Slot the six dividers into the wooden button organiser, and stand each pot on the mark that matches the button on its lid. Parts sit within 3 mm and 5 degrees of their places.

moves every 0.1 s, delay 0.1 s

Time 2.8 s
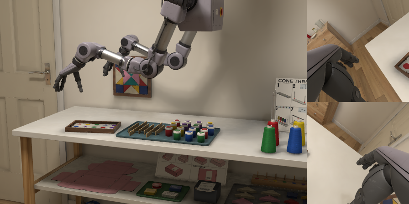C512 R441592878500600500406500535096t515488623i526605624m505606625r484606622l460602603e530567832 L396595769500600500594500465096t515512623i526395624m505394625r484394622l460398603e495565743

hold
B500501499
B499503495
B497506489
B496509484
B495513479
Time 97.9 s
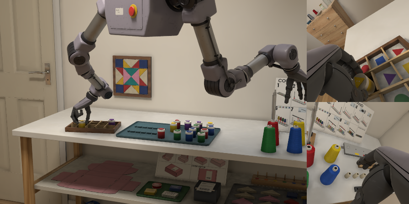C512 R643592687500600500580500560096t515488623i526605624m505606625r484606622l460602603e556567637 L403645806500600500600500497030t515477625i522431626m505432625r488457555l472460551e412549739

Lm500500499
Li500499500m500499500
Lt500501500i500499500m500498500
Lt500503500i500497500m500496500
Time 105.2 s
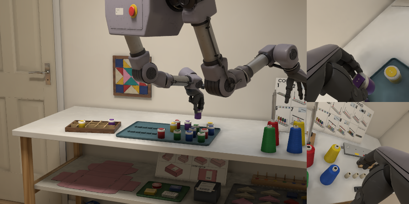C512 R644592687500600500580500560096t515488623i526605624m505606625r484606622l460602603e556567637 L555629802500600500453501412030t514476624i523429626m505430625r488459558l473462554e488569723

L457497509500483500500r500499498l500499498
L453500510500482500500
L451500510500482500500
L450500511500482500500r500499499l500499499
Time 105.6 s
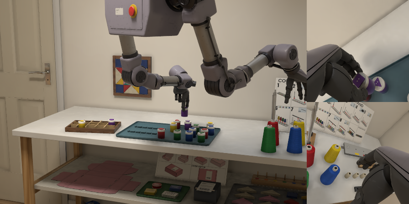C512 R644592687500600500580500560096t515488623i526605624m505606625r484606622l460602603e556567637 L536627806500600500477500403030t515475624i523429626m505430625r488458556l473461552e476571722

L451500511500482501500
L451500511500481501500
L451500510500481500500
L452500510500482500500
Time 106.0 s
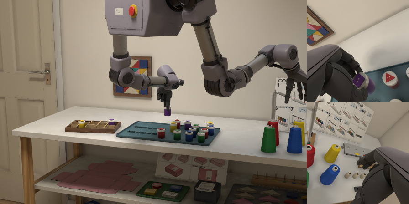C512 R643592687500600500580500560096t515488623i526605624m505606625r484606622l460602603e556567637 L514627810500600500505500400030t515475624i523429626m505430625r488457555l472460551e462572724

L451500510500482501500
L452500510500482501500
L450500510500481500500
L451500511500481500500
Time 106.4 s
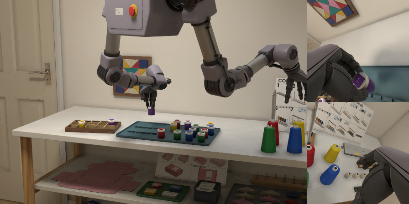C512 R644592687500600500580500560096t515488623i526605624m505606625r484606622l460602603e556567637 L492627815500600500533500406030t515475624i523429626m505430625r488457555l472460551e448570728

L451500511500482500500
L452500510500482501500
L452500509499482501500
L451500510499481500500
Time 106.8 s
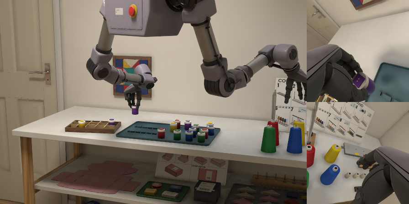C512 R643592687500600500580500560096t515488623i526605624m505606625r484606622l460602603e556567637 L471627819500600500558500419030t515475624i523429626m505430625r488457555l472460551e436564734

L451499511500482500500
L455500509500484501500
L461501508500485501500t501489498m500506498
L472507506500488500500
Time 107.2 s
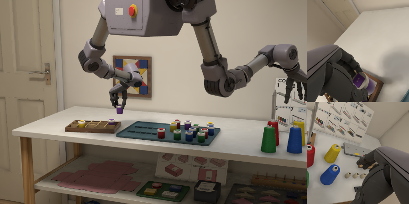C512 R643592687500600500580500560096t515488623i526605624m505606625r484606622l460602603e556567637 L450627824500600500577500437030t515475624i523429626m505430625r488457555l472460551e425557741

L486512503500493500500
L495509500
L499503500
hold
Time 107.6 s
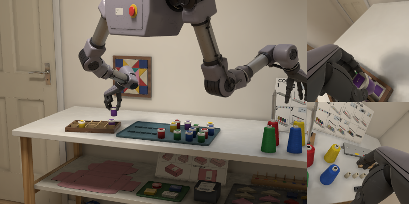C512 R644592687500600500580500560096t515488623i526605624m505606625r484606622l460602603e556567637 L444631825500600500583500444030t515476624i523429626m505431625r488457555l472460551e425556743

hold
hold
hold
L500510499
L500520499
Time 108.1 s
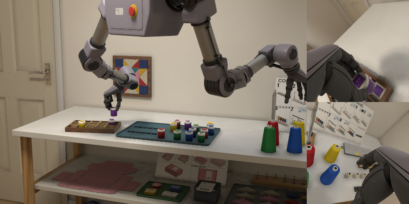C512 R643592688500600500580500560096t515488623i526605624m505606625r484606622l460602603e556567637 L444631825500600500583500444030t515476624i523429626m505431625r488457555l472460551e426556743

L500525499
L500524500
L500519500
L500514499
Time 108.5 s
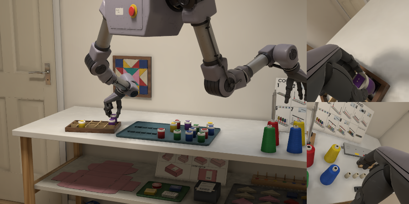C512 R643592687500600500580500560096t515488623i526605624m505606625r484606622l460602603e556567637 L444642825500600500583500444030t515476624i523429626m505431625r488457555l472460551e433560741

L500507500
hold
hold
hold
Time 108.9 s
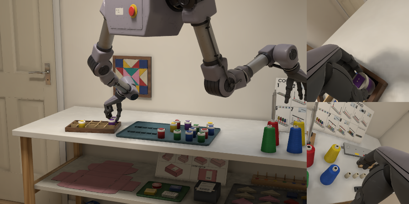C512 R643592688500600500580500560096t515488623i526605624m505606625r484606622l460602603e556567637 L444644825500600500583500444030t515476624i523429626m505431625r488457555l472460551e436561741

hold
L500500500t500492499i500505499m500504499
Lt500497500i500502500m500501500
Lt500500499i500499500m500499500
Lt501500500
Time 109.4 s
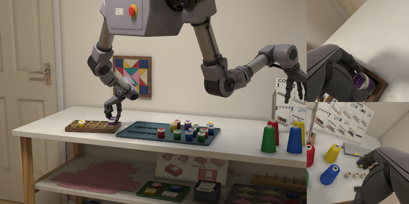C512 R643592687500600500580500560096t515488623i526605624m505606625r484606622l460602603e556567637 L444645825500600500583500444032t514477625i523429626m505430625r488457555l472460551e436561741

Lt500501500i500499500m500499500
Lt500501500i500499500m500499500
Lt500503500i500497500m500497500
Lt500505500i501495500m500495500r500501503l500501502
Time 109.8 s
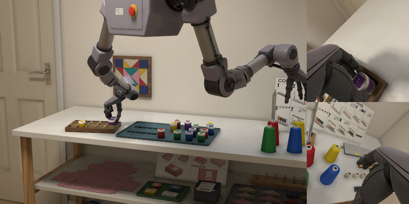C512 R643592687500600500580500560096t515488623i526605624m505606625r484606622l460602603e556567637 L444645825500600500583500444035t515478625i523427626m505429625r488457555l472460551e436561741

Li500496500r500503506l501502505
Li500498500r500502507l501502506
Lr500501506l500501505
Lr500500504l500500504
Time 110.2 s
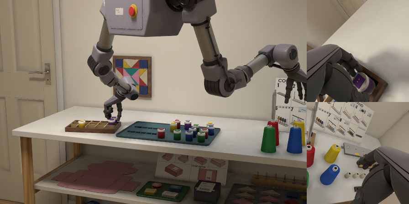C512 R643592687500600500580500560096t515488623i526605624m505606625r484606622l460602603e556567637 L444645825500600500583500444044t515483625i523423626m505424625r489460562l473462556e436561741

L500498500r500500503
L500488500i500501500
L501478499
L509476498500505500500
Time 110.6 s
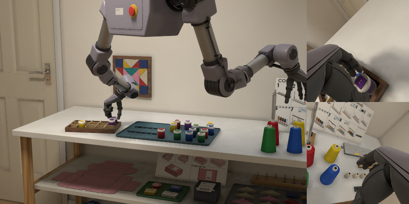C512 R644592687500600500580500560096t515488623i526605624m505606625r484606622l460602603e556567637 L444641825500600500583500444044t514483625i523424626m505424625r489460566l473462559e434561741

L520481496500510500500
L532488493500514500500
L541494490500517500500
L546499489500518500500
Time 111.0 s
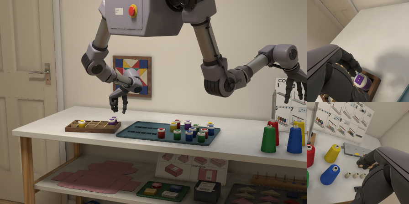C512 R643592688500600500580500560096t515488623i526605624m505606625r484606622l460602603e556567637 L455633822500600501572500431044t514483625i523424626m505424625r489459566l473462559e429560739

L548500490500519500500
L548500490500519500500
L546500490500518500500
L546501490499518499500
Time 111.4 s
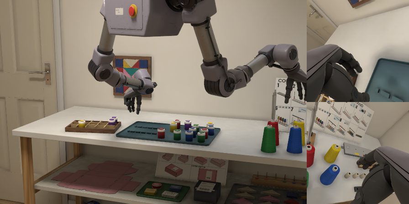C512 R643592687500600500580500560096t515488623i526605624m505606625r484606622l460602603e556567637 L475633818499600501550501413044t514483625i523424626m505424625r489459566l473462559e438566733

L547501490500518499500
L547500490500518500500
L547500489500518500500
L547500490500518499500
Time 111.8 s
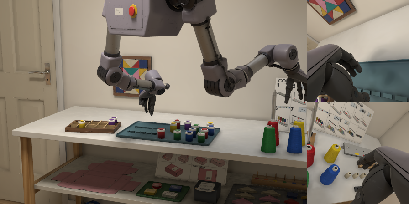C512 R643592687500600500580500560096t515488623i526605624m505606625r484606622l460602603e556567637 L496633813499600500524500403044t514483625i523424626m505424625r489459566l473462559e449570727

L546501490500518499500
L546500490500518499500
L547500489500518500500
L547500489500518500500
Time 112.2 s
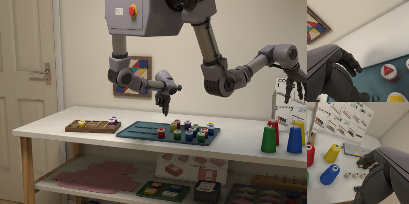C512 R643592687500600500580500560096t515488623i526605624m505606625r484606622l460602603e556567637 L517633808500600500496500400044t514483625i523424626m505424625r489459566l473462559e461572723

L546500490500518499500
L547500490500519499500
L545500490500518500500
L547499490500518500500
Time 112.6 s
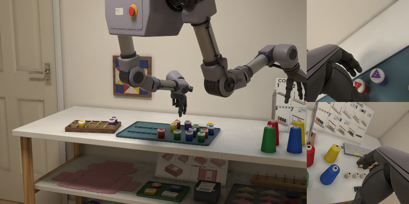C512 R643592687500600500580500560096t515488623i526605624m505606625r484606622l460602603e556567637 L538634804500600501468500405044t514483625i523424626m505424625r489459566l473462559e474572721

L547500490499518499500
L547500490499518499500
L544500490500518500500
L541501490500516500500
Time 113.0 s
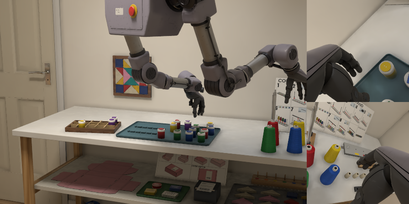C512 R643592687500600500580500560096t515488623i526605624m505606625r484606622l460602603e556567637 L558634799500600500444500417044t514483625i523424626m505424625r489459566l473462559e487569723

L535505492500514499500
L522512496500511499500
L511516498500508500500
L504511499
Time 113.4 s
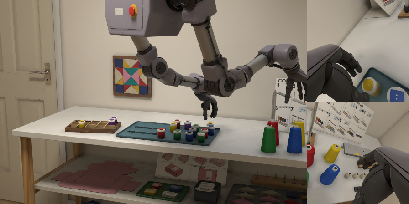C512 R644592687500600500580500560096t515488623i526605624m505606625r484606622l460602603e556567637 L571637796500600500429500430044t515483625i523424626m505424625r489459566l473462559e498564726

hold
hold
hold
L500508500
L500515500
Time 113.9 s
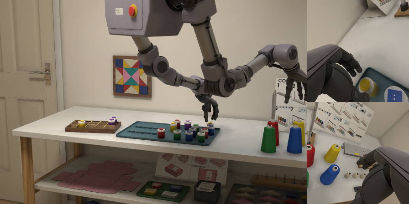C512 R643592687500600500580500560096t515488623i526605624m505606625r484606622l460602603e556567637 L572639796500600500427500431044t515483625i523424626m505424625r489459566l473462559e500563727

L500514500
L500512500
L500507501
hold
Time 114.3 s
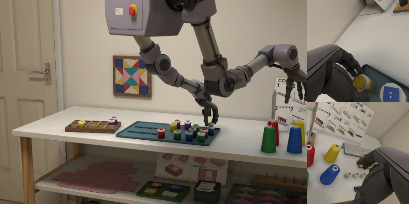C512 R643592687500600500580500560096t515488623i526605624m505606625r484606622l460602603e556567637 L572645796500600500427500431044t515483625i523424626m505424625r489459566l473462559e503560730

L500500500
Lt500497500i500503500m500502500
Lt500494500i499506500m500505500
Li499507500m500505500
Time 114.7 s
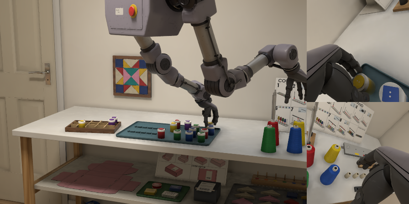C512 R643592687500600500580500560096t515488623i526605624m505606625r484606622l460602603e556567637 L572646796500600500428500431041t515482625i523426626m505425625r489459566l473462559e503560730

Lt500494500i499507500m500505500
Lt500498500m500505500
Lt501500500i500501500m500505500
Li500501499m500506500
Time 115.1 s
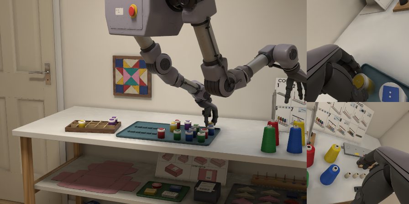C512 R643592687500600500580500560096t515488623i526605624m505606625r484606622l460602603e556567637 L572646796500600500428500431032t514479625i522431626m505431626r489459566l473462559e503560730

Lt501493499i500505499m500501500
Lt500487498i499507499m500501499r500500498l500500499
Lt500483496i499509498m500503497r500500497l500500497
L500498500t501485497m500505498
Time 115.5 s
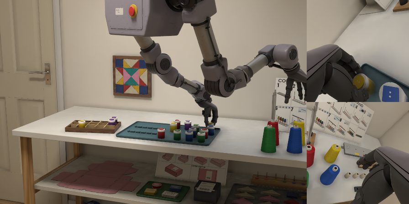C512 R643592687500600500580500560096t515488623i526605624m505606625r484606622l460602603e556567637 L572646796500600500428500431031t514478625i522432626m505432626r489459565l473462559e503560730

L500487500r500500497
L500475500r500500497l500500498
L500468500500502500500l500500498
L498464500500503500500m500505498r500499497l500500498
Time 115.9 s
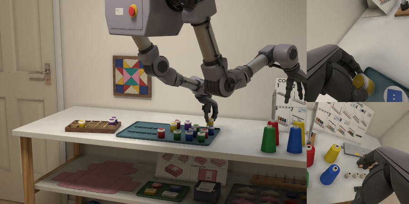C512 R643592687500600500580500560096t515488623i526605624m505606625r484606622l460602603e556567637 L572638796500600500427500431030t514477625i522432626m505432625r489459561l473462555e500562727

L488471501500506500500l500499498
L476482501499510500500
L463493501499514500500r500499498l500499498
L455498502500517500500
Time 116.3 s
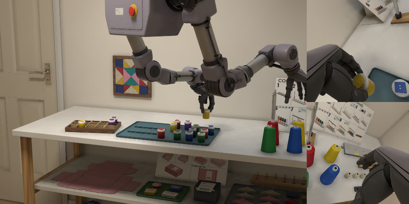C512 R644592687500600500580500560096t515488623i526605624m505606625r484606622l460602603e557567637 L565627796500600500420500441030t514477625i522432626m505432625r488458558l473461553e491567725

L450500502500518500500
L449500502500519500500r500499499l500499499
L448500502499519500500
L447501502499519500500
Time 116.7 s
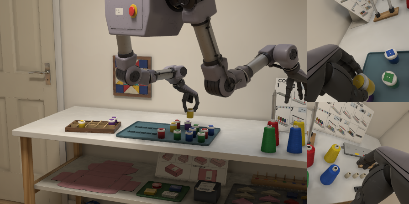C512 R643592687500600500580500560096t515488623i526605624m505606625r484606622l460602603e557567637 L543627797500600501406501465030t514477625i522432626m505432625r488457556l472460552e469570729

L447501502499519500500
L448500502499518500500
L446500503500518500500
L446501503500518500500
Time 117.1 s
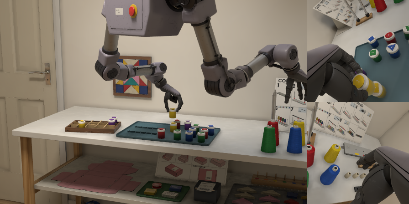C512 R643592687500600500580500560096t515488623i526605624m505606625r484606622l460602603e557567637 L520627797500600501400500493030t514477625i522432626m505432625r488457556l472460551e445566738

L446501503499519500500
L448500504499518500500
L447500504499518500500
L447501503499518501500
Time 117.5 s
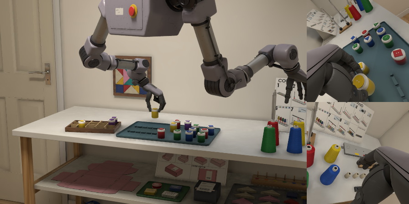C512 R643592688500600500580500560096t515488623i526605624m505606625r484606622l460602603e556567637 L497627798500600501402500522030t514477625i522432626m505432625r488457556l472460551e425553748

L446500503500519501500
L447500503500519500500
L447500503500518500500
L448500502499518500500
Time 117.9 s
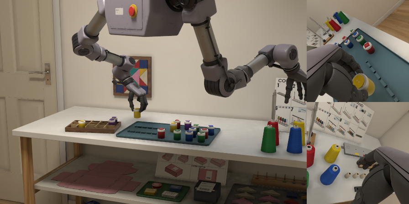C512 R643592688500600500580500560096t515488623i526605624m505606625r484606622l460602603e556567637 L474627799500600501413500549030t514477625i522432626m505432625r488457556l472460551e415539755

L447500502499519501500
L450500502500518501500
L453501502500517500500
L459502502500515500500
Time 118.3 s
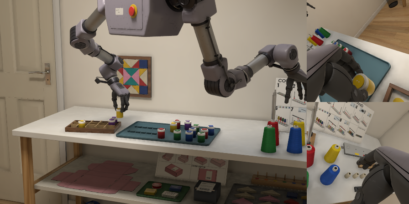C512 R643592687500600500580500560096t515488623i526605624m505606625r484606622l460602603e556567637 L451627799500600500430500571030t514477625i522432626m505432625r488457556l472460551e412532759

L472507501500511501500
L484513501500507501500
L493510500500504501500
hold
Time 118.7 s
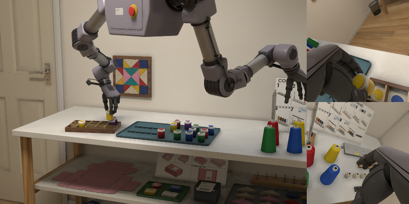C512 R644592687500600500580500560096t515488623i526605624m505606625r484606622l460602603e556567637 L440631800501600500441500581030t514477625i522432626m505432625r488457556l472460551e414534759

hold
L500501500
hold
L500502500
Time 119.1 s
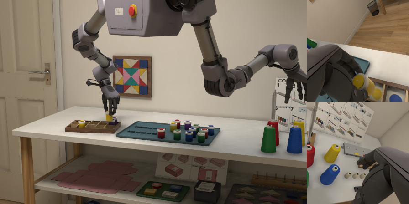C512 R643592687500600500580500560096t515488623i526605624m505606625r484606622l460602603e556567637 L440631800500600500442500581030t514477625i522432626m505432625r488457556l472460551e415535759

L500509500
L500519500
L501525499
L501525500
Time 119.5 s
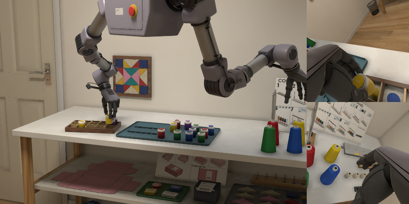C512 R643592687500600500580500560096t515488623i526605624m505606625r484606622l460602603e556567637 L440637800500600500441500581030t514477625i522432626m505432625r488457556l472460551e419540758

L500520500t503486497
L500514500
L499507500
hold
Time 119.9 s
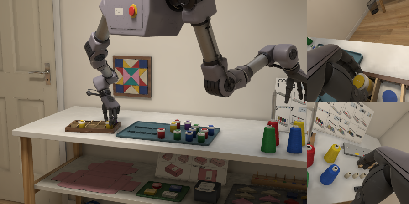C512 R643592687500600500580500560096t515488623i526605624m505606625r484606622l460602603e556567637 L440645800500600500441500581030t515477625i522432626m505432625r488457556l472460551e430547759

L500500500
hold
Lt501490498i499507499m500503499
Lt500496500i500502500m500501500
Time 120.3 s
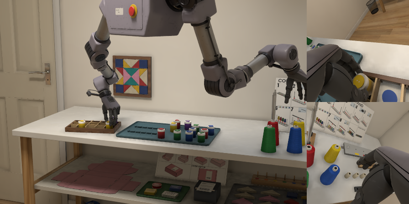C512 R643592687500600500580500560096t515488623i526605624m505606625r484606622l460602603e556567637 L440645800500600500442500581030t515477625i522432626m505432625r488457556l472460551e431547759

Lt500501500i500499500m500499500
hold
Lt500501500i500499500m500499500
Li500499500m500499500
Lt500503500i500497500m500497500
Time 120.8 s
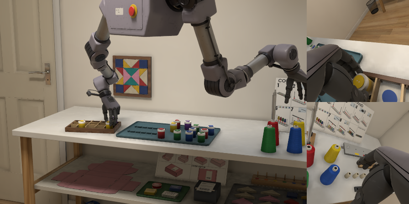C512 R643592687500600500580500560096t515488623i526605624m505606625r484606622l460602603e556567637 L440645800500600500442500581034t515479625i523430626m505431625r488457556l472460551e431547759

Lt500505500i501493500m500494500r500501503l500501502
Lt500504499i501494499m500494500r500501505l500501504
Lt500501499r500501505l500501504
Lr500501505l500501505
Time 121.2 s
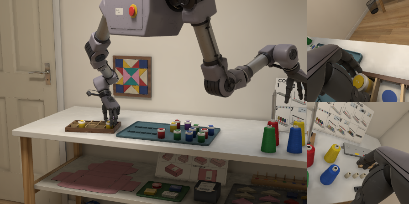C512 R643592687500600500580500560096t515488623i526605624m505606625r484606622l460602603e556567637 L440645800500600500442500581043t515483625i523424626m505426625r488458559l473461553e431547759

Lr500501504l500501504
L500498501r500502504l500501503
L500488501i500501500
L501477500l500500501
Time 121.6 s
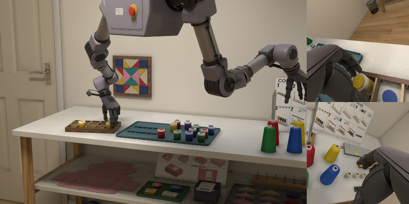C512 R644592687500600500580500560096t515488623i526605624m505606625r484606622l460602603e556567637 L440644800500600500442500581044t515483624i523423625m505424625r489459565l473462558e431547759

L508476495500502500500
L521481490499503499500
L535488485499504499500
L544495481500506500500
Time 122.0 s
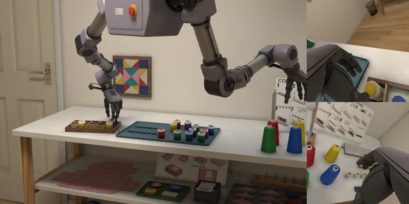C512 R643592687500600500580500560096t515488623i526605624m505606625r484606622l460602603e556567637 L444635798500600500444500583044t515483624i523424625m505424625r489460566l473462559e418540757

L548499478500506500500
L551500477500506499500
L551500478500507499500
L551500479500507500500
